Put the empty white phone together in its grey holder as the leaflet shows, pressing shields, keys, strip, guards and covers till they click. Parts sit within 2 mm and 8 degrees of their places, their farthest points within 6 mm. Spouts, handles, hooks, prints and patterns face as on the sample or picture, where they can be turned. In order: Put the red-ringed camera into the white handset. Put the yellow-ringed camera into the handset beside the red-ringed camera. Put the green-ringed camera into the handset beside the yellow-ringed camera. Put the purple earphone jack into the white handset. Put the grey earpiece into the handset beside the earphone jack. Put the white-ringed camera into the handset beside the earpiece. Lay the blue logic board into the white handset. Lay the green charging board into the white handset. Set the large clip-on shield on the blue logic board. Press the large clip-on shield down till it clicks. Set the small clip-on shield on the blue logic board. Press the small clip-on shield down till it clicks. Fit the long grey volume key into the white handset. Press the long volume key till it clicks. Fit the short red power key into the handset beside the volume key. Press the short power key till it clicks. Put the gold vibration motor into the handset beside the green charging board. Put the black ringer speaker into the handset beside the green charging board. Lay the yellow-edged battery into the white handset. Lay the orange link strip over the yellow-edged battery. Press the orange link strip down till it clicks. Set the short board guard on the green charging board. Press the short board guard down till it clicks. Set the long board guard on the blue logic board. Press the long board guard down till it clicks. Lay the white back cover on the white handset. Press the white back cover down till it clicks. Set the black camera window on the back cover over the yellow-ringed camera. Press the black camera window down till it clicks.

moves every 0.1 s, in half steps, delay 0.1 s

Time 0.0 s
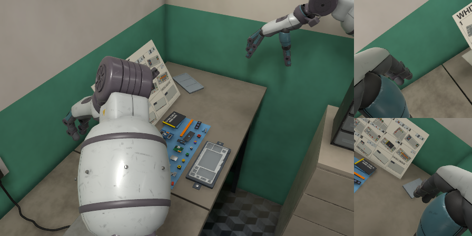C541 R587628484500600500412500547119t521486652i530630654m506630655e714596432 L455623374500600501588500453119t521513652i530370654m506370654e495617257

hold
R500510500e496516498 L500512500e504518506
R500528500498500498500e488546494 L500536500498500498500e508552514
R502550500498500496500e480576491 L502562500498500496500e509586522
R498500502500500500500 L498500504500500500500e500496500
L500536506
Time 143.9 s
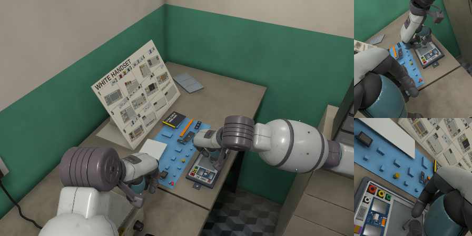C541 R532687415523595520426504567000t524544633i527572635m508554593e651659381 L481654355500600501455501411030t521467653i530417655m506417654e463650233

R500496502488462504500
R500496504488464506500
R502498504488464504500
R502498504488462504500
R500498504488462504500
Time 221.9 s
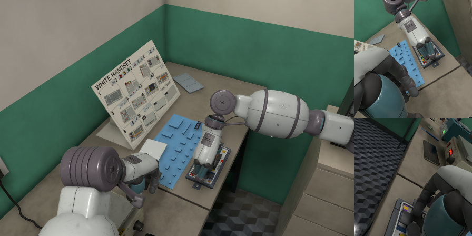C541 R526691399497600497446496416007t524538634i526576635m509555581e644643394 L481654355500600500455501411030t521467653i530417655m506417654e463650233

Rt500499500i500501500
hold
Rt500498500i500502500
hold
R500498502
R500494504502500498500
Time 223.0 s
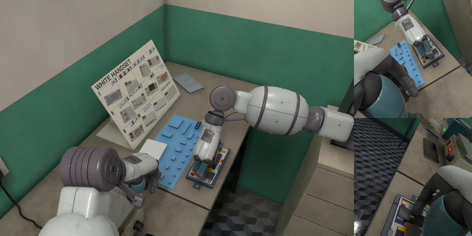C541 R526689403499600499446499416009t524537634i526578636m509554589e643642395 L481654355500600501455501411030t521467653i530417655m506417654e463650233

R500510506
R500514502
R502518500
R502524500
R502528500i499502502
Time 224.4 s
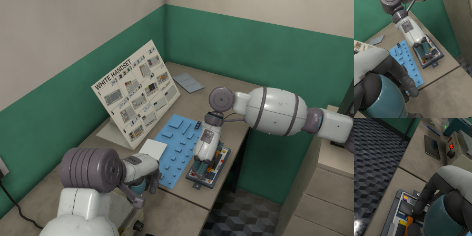C541 R527691404500600499446499416008t524538632i527578633m509554592e642643395 L481654355500600501455501411030t521467653i530417655m506417654e463650233

R502508502i498505506
R502500502t500498501i498508506
R500490500t500494500i498512505
R498478500502502500500t500491500i497517503
R490468502500510500500t500490499i498517499
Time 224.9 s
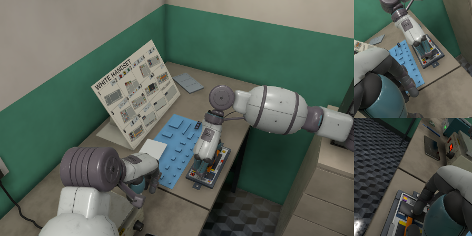C541 R527690404500600499446499416012t524536634i525582638m509554592e642642395 L481654355500600501455501411030t521467653i530417655m506417654e463650233

R480464507498518500500t500489503i499509500m500500501
R470476511496526498500t497489509i499505505
R462490515496532498500t497489514i498504511
R456498517494536498500t496494510
R454500515494536498500t499497505
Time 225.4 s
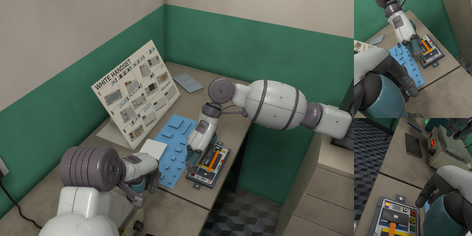C541 R521683406501600497431499427038t522518643i522600645m509554593e640641396 L481654355500600501455501411030t521467653i530417655m506417654e463650233

R454502515494538500500i500499501
R456502517496538500500
R456502515496536500500
R456500515496536498500
R456500517496536498500
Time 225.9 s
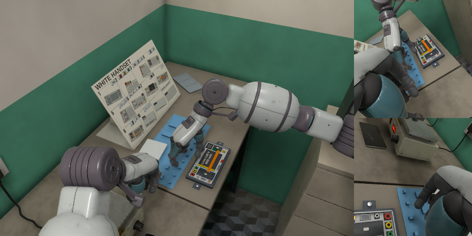C541 R509683410501600491411497454042t521516648i521601649m509554593e635645395 L481654355500600500455500411030t521467653i530417655m506417654e463650233

R456502517496536500500
R456502515496536500500
R456502515496538500500
R456500515496538500500
R456500515496536498500
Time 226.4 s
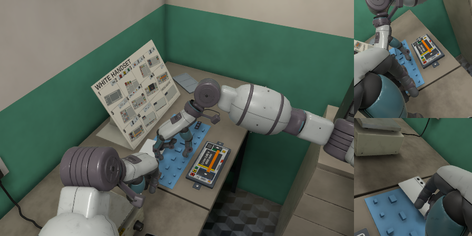C541 R497683414499599486401497486042t521515648i521601649m509554593e629648395 L481654355500600500455500411030t521467653i530417655m506417654e463650233

R456500517496536498500
R456502517496536500500
R458502515496538500500
R458502515496536498500
R456502515496530498500
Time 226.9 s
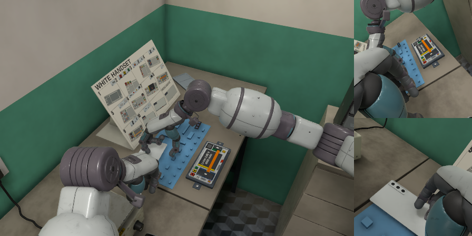C541 R486683418496598482402499519042t521515648i521601649m509554593e621652394 L481654355500600500455500411030t521467653i530417655m506417654e463650233

R458504515498524500500
R472506509500514500500
R488508504
hold
R500502500
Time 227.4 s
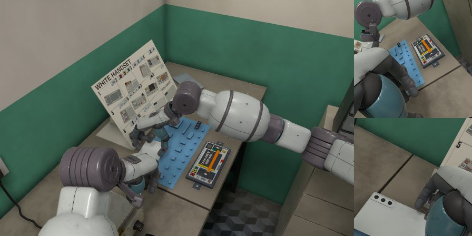C541 R477684421493598480407501536042t521515648i521601649m509554593e613654393 L481654355500600500455500411030t521467653i530417655m506417654e463650233

hold
hold
R496502494
R494504488
R494506484
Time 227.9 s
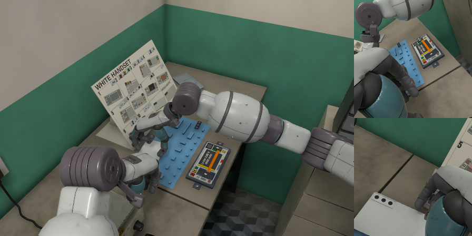C541 R477685420493598480407501536042t521515648i521601649m509554593e613654393 L481654355500600500455501411030t521467653i530417655m506417654e463650233

R494508486500500502500
R496508488
R498506492
hold
hold
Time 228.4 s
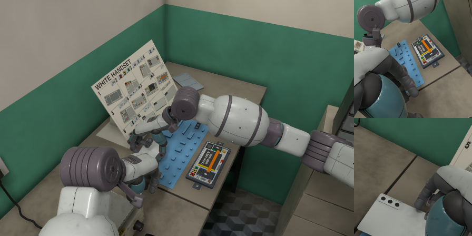C541 R476686417492598481407500536042t521515648i521601649m509554593e613656392 L481654355500600500455501411030t521467653i530417655m506417654e463650233

hold
R500506500
R500512500500502498500
R500514500
R498510500
hold
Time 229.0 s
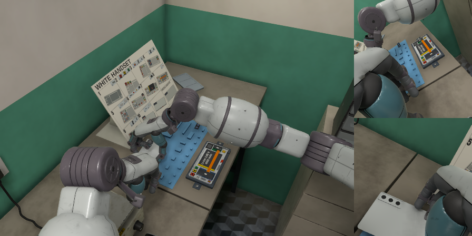C541 R476688417493598481407500536042t521515648i522601649m509554593e613657391 L481654355500600501455501411030t521467653i530417655m506417654e463650233

R500508500t501500500
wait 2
Rt501504494i501497494
Rt502505491i502496492
R500506500500500500500t501505493i501496494
Rt499502503i500496503m500500498
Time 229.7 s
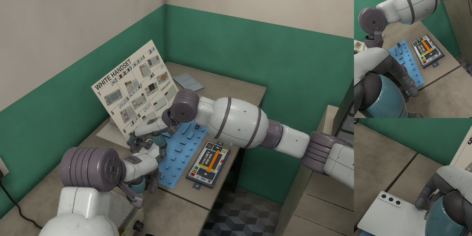C541 R476689417493598481407500536040t523517643i522601644m509554593e613657391 L481654355500600500455501411030t521467653i530417655m506417654e463650233

Ri500494505m500499496
R500500500t498503504
Ri500496501m500500496
Rm500500496
hold
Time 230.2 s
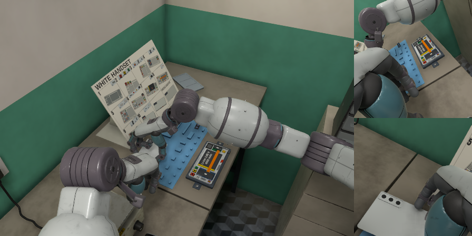C541 R476688417492598481407500536039t522517646i522599648m509553589e613657391 L481654355500600501455501411030t521467653i530417655m506417654e463650233

Rm500500497
hold
R500502500m500501498
R502494500
R510482500
R526472497500502500500
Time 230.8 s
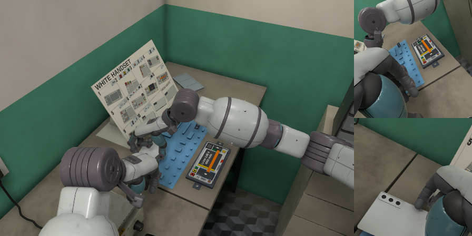C541 R476688417493598481407500536039t522518646i522599648m509554584e613657391 L481654355500600500455501411030t521467653i530417655m506417654e463650233

R548474495e552476510
R570486492500504500500
R582496492500504500500
R588502491498504500500
R586500491498504500500
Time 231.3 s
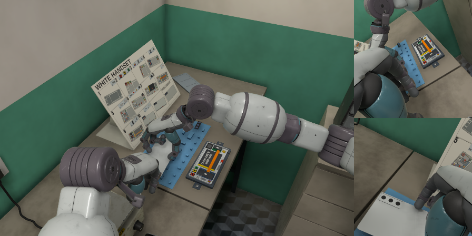C541 R489683416492598482408500539039t522518646i522599648m509555584e628651393 L481654355500600501455501411030t521467653i530417655m506417654e463650233

R586500491
R584502491500502498500
R578502492498502498500e586432501
R572500490498502500500e578432500
R568498492498502500500e567470482
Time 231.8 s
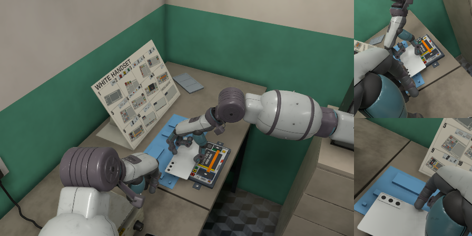C541 R512684414491598482409500542039t522518646i522599648m509555584e653638393 L481654355500600501455501411030t521467653i530417655m506417654e463650233

R566502492500504500500e557522460
R562502494500504498500e549538455
R554506494498504498500e541524463
R536504497
R518510497
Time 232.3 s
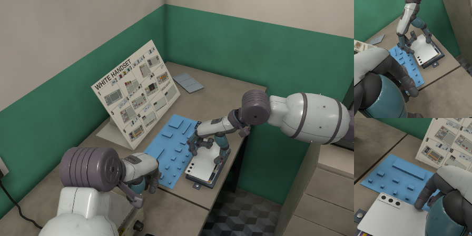C541 R528683412490598482411499545039t522517646i522599648m509555584e668639385 L481654355500600501455501411030t521467653i530417655m506417654e463650233

R504508500
R500504502
hold
hold
hold
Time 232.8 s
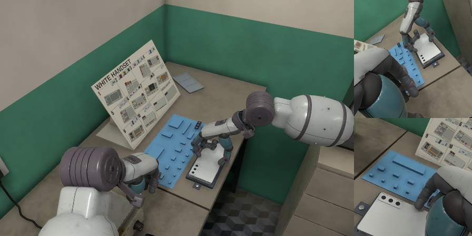C541 R531685412491598481411500545039t522517646i522599648m509555584e670640383 L481654355500600500455501411030t521467653i530417655m506417654e463650233

R500502500
R498506502498502500500
R498508502
R500508502
hold
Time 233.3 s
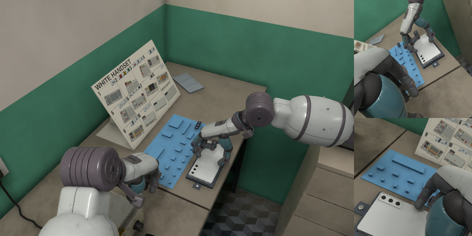C541 R530686412490598480411500546039t522517646i522599648m509555584e670640383 L481654355500600500455501411030t521467653i530417655m506417654e463650233

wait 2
Rt500502500i500498500
Rt500501500i500499500
Rt500500501i500500501
Rt500499502i500501502
Ri500502503
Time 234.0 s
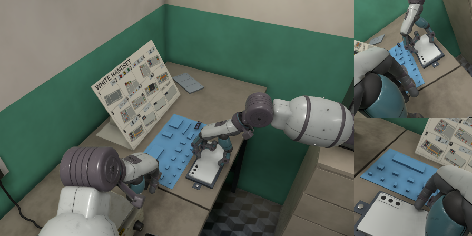C541 R531686412490598480411500546039t521517647i522599649m509555584e670640383 L481654355500600500455501411030t521467653i530417655m506417654e463650233

R500498500t500500502
R500496500
R500488500
R500482500502500500500
R506484498506500498500t500499500i500501500m500500504
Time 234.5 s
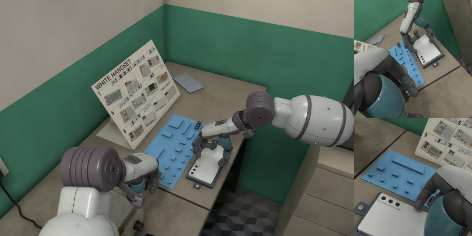C541 R531685412490598480411500546040t521517649i522601651m509555584e670640383 L481654355500600500455501411030t521467653i530417655m506417654e463650233

R512490496508500496500t500498500m500500507
R522496495510500494500m500500507
R526500495512500494500t500500497i500498496m500500505
R528508493512500494500t502505490i501495490
R522516495512500496500t503509484i503492485
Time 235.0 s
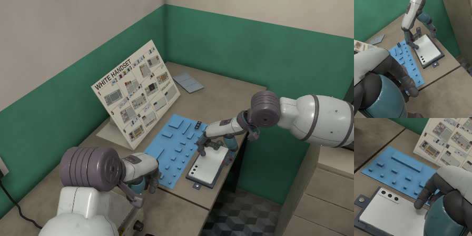C541 R535683412494599489411500546040t522516648i522599649m509554592e673639382 L481654355500600501455501411030t521467653i530417655m506417654e463650233

R514526496510500496500t502505491i502497492
R506526498510500494500t501503493i501496494
R502522498512500494500t500499501i500499500
R500516498510500496500t500498501i500500499
R500516498506500498500t500502499i500498499
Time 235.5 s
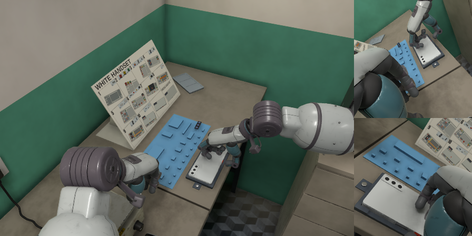C541 R538689411499600499411499546030t524523635i524592637m509554592e675640380 L481654355500600500455501411030t521467653i530417655m506417654e463650233

R500516498502500498500t500501500i500499499
R500522498t500503499i500498499m500500497
R500528498t500502499i500498500m500499496
R502534498t500502498
R504536496i500499502m500500496
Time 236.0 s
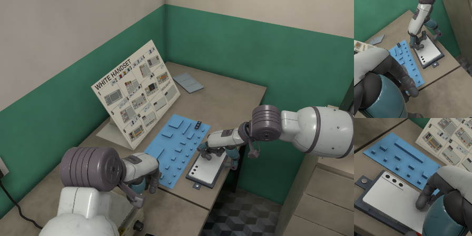C541 R538691412498600501411498546026t524526634i525590632m509554589e675641379 L481654355500600501455501411030t521467653i530417655m506417654e463650233

R504536496t500499499i500500502m500500499
R504534494t500499500i500499503m500501505
hold
Ri499500505
Ri499500506
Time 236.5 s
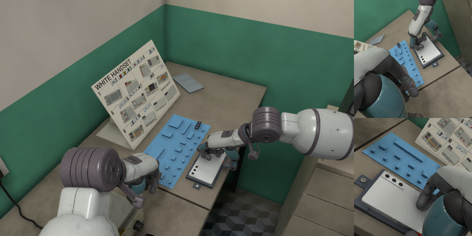C541 R538692412497600502412496546026t524525633i526589629m509554592e675642378 L481654355500600501455501411030t521467653i530417655m506417654e463650233

Ri499500507
hold
R506522492i499500508
R506514492i499501508
R506508494i499502508
R504504496i498503508
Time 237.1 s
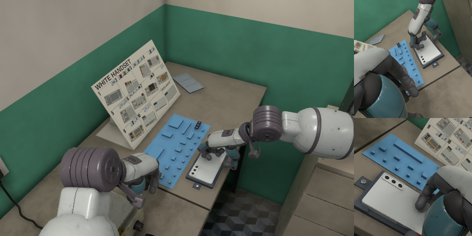C541 R538690412497600501411497546026t524525634i525589634m509555593e675642378 L481654355500600501455501411030t521467653i530417655m506417654e463650233

R502494498i499503506
R500486506t500503500i500497501
R495480528500500498500t500506500i501494497
R488478552t500509499i501494495
R480486577500500502500t500511500i501496497
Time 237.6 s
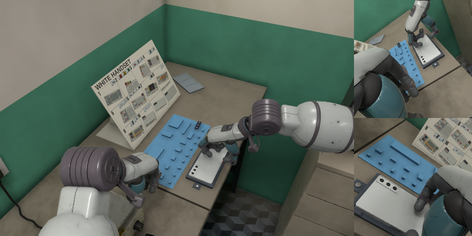C541 R537686415499600501411498546020t524529634i525586637m509555593e674639381 L481654355500600501455501411030t521467653i530417655m506417654e463650233

R477494593502500502500i501495499
R477500601502500502500t500505500i501495500
R475500601502500504500i501495500
R475500599502502504500t500498500i500496500
R477500595502502504500t500499500
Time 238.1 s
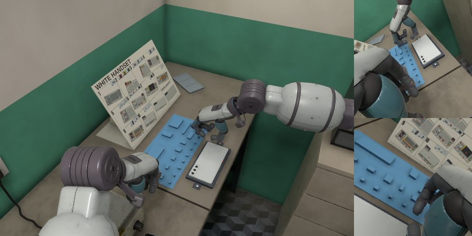C541 R531685439497600502411497546007t524539633i526579635m509555593e665632390 L481654355500600500455500411030t521467653i530417655m506417654e463650233

R479500589t500497500i500499500
R480502579502500504500t500501499i500497499m500500498
R484504565t500502500i500500499m499500500
R489504546504502504500t500502499i500499499
R495506524t500501500i500501500m500500501
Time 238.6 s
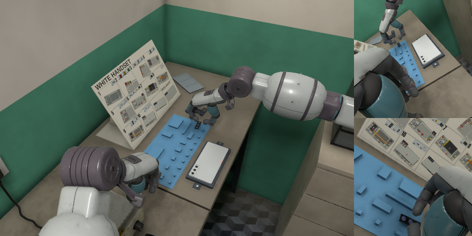C541 R526685460495600502412494547006t524539633i527576635m508555592e654633395 L481654356500600500455500411030t521467653i530417655m506417654e463650233

R498508510i500501501
hold
hold
R498506496
R496512494
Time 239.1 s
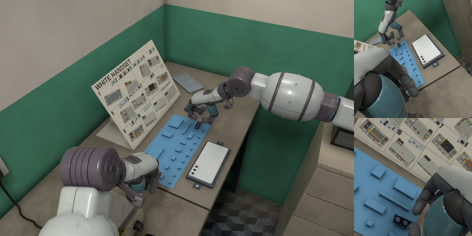C541 R525686462494600504412493547006t524539633i527577635m509555593e652635395 L481654355500600501455501411030t521467653i530417655m506417654e463650233

R494514492
R496512492
R496514494
R496514494
R496512496
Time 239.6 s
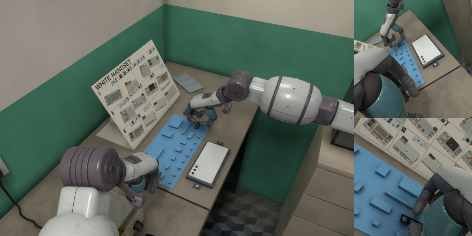C541 R524690461494600504412493547006t524539633i527577635m509555593e651636394 L481654355500600501455501411030t521467653i530417655m506417654e463650233

R498508498
R500506500
hold
Rt500501500i500498500
Rt500505500i500495500
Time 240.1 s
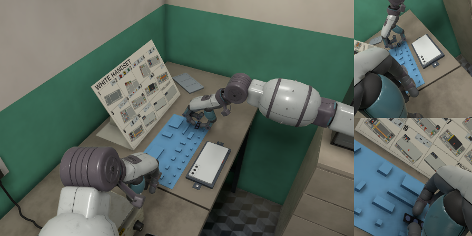C541 R524692460494600504412493547006t524539633i527577635m509555593e651638394 L481654355500600501455501411030t521467653i530417655m506417654e463650233

hold
Ri501495500
Rt500499500i500499499
Rt501501499i501497498m500500498
Rt501502498m500499496
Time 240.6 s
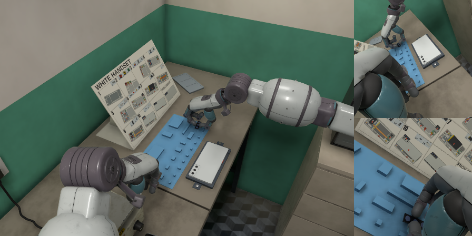C541 R524692460494600504412493547001t524542633i527573636m509555593e651638394 L481654355500600501455501411030t521467653i530417655m506417654e463650233

Rt500504499i500497499
Rm500500496
Rt500504499m500500496
Ri501496498m500500496
R500498500m500500496
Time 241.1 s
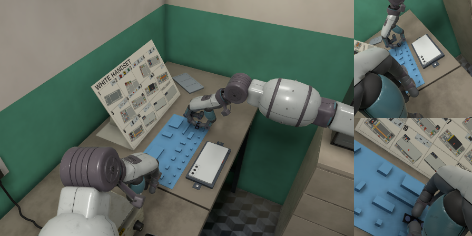C541 R524692460494600504412493547001t524542634i527573636m509554586e651638394 L481654355500600501455501411030t521467653i530417655m506417654e463650233

R500492500
R500482496m500501497
R497474482500502498500
R497472464
R494482440500504500500
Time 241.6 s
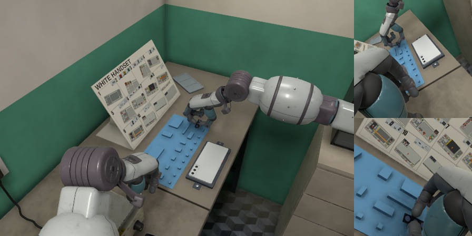C541 R523688458495600504412493548001t524542634i527573636m509555582e652636395 L481654356500600500455500411030t521467653i530417655m506417654e463650233

R490494418
R489500406498504500500
R489500406498504500500
R487500406500504500500
R487502406500504500500
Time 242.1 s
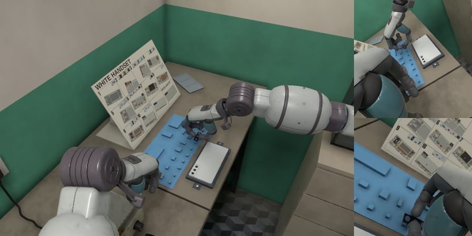C541 R521686436494600504414493551001t524542634i527573636m509555582e658636392 L481654355500600500455501411030t521467653i530417655m506417654e463650233

R489502406
R489500406498504500500
R489500410
R490502418500504500500
R492504434500504500500
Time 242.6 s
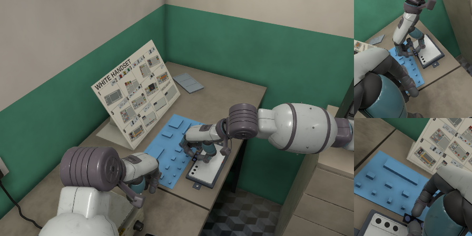C541 R518686412494600504416492554001t524542634i527573636m509555582e659642388 L481654355500600500455500411030t521467653i530417655m506417654e463650233

R493508450
R495512472
R498510490
R500506498
hold
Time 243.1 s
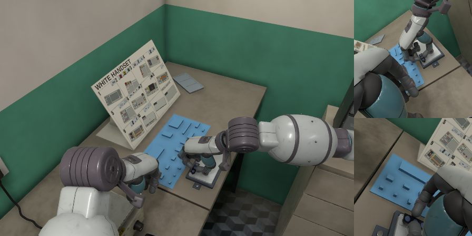C541 R517688403494600505417492555001t524542634i527573636m509555582e657648386 L481654355500600500455501411030t521467653i530417655m506417654e463650233

hold
hold
R500502500498502496500
R498506502494502492500
R496506504494500490500
R498508504
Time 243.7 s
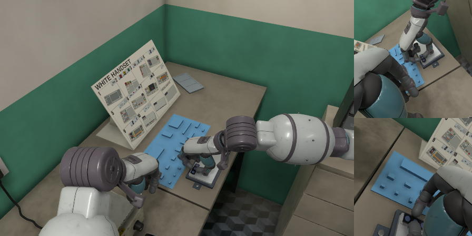C541 R517689403498600502417497556001t524542634i527573636m509555582e656648386 L481654355500600500455500411030t521467653i530417655m506417654e463650233

R500506500t501504497i500497499m500500499
hold
hold
hold
hold
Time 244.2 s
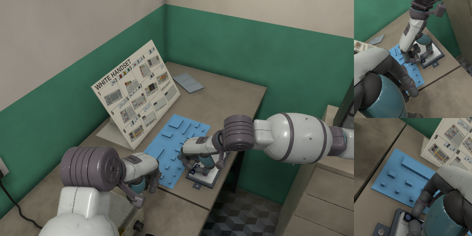C541 R517690403499600501417499556001t525543632i527573636m509555581e654648387 L481654355500600501455501411030t521467653i530417655m506417654e463650233

Rt500501499i500498499
Rt500501500i500500501
R502498500t500499500i500501500
R504492500
R508490500i500502500
R516492498i500502500m500499505
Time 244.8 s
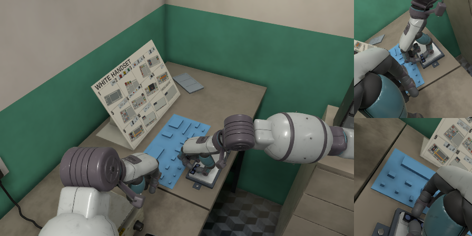C541 R518689403499600501417499556002t525542632i527573636m509555581e655647387 L481654355500600500455501411030t521467653i530417655m506417654e463650233

R518498497498500498500t500500501m500500507
R516502500m500500508
R510508500m500500507
R504512500
R500514500m500500503
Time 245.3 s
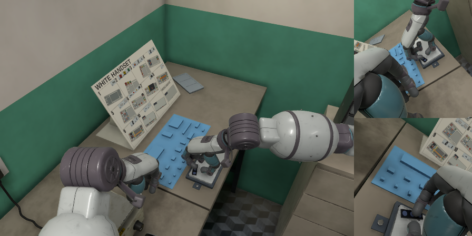C541 R521689402500600500417500556003t525542633i527575636m509554590e658645387 L481654355500600501455501411030t521467653i530417655m506417654e463650233

R500520500t499500500
R502526498
R502530498i499502502
R502532498i499502503
R504534498i499503504
